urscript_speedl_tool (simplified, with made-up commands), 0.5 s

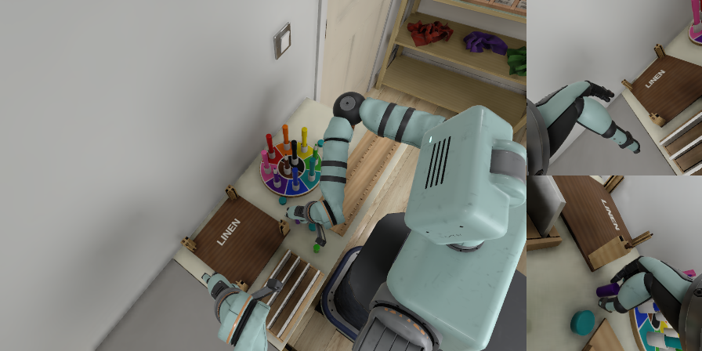R 5 912 320, 6 99 13, -93 0 37, 19, tips 13 17 104, 13 61 105, 6 37 62. L -161 678 75, 0 100 0, 80 0 -60, 81, tips 13 10 103, 18 -89 104, 3 -90 105. Base. Camera 1684, -11 87 47, 99 12 0

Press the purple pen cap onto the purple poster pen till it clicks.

right: speedl(in_tool([0.001, -0.001, 0.006, 0.00, 0.00, 0.00]), a=5)
right: rq_move(224)
right: set_thumb([0.000, 0.013, 0.000])
right: set_index([0.000, -0.011, 0.000])
right: set_middle([0.000, 0.000, 0.000])
left: speedl(in_tool([0.000, 0.000, 0.000, 0.00, 0.00, 0.00]), a=5)
left: rq_move(0)
left: set_thumb([0.000, 0.000, 0.000])
left: set_index([0.000, 0.000, 0.000])
left: set_middle([0.000, 0.000, 0.000])
set_base([0.000, 0.000, 0.000])
